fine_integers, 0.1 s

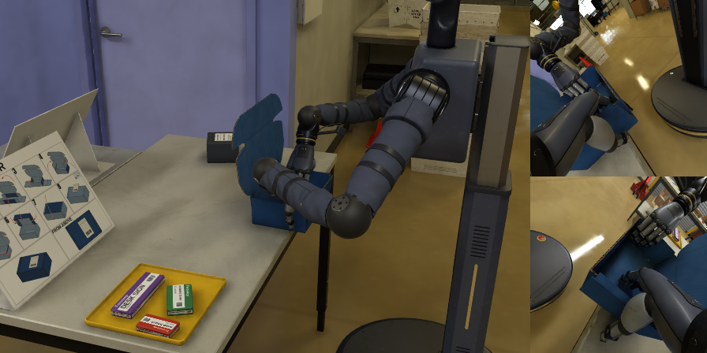R 400 -52 783, 2 -10 -99, -6 99 -11, 94, tips 15 -8 124, 21 102 125, 4 102 126, -13 102 122, -28 101 104. L 367 177 789, -2 -8 -100, 24 97 -9, 29, tips 15 -29 124, 21 -74 125, 4 -71 126, -13 -66 122, -27 -65 109. Base. Camera -48 1661 1572, 30 -87 -39, -95 -32 1
40006,-5160,78331,-983,31180,-1642,9438,1480,-780,12407,2067,10156,12505,401,10161,12570,-1283,10223,12182,-2776,10056,10437,36660,17719,78906,-3869,-31057,1349,2858,1503,-2900,12417,2090,-7377,12518,423,-7137,12556,-1250,-6593,12224,-2734,-6524,10943,0,0,0

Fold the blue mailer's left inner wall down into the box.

39870,-5476,77068,-1025,31289,-2403,9588,1456,-817,12411,2071,10238,12522,326,10885,12702,-1276,10222,12148,-2799,10199,10403,36814,18157,78905,-4251,-30855,2058,2619,1503,-3200,12417,2090,-7477,12518,421,-7117,12550,-1241,-6608,12117,-2734,-5924,10943,-3,1,-1
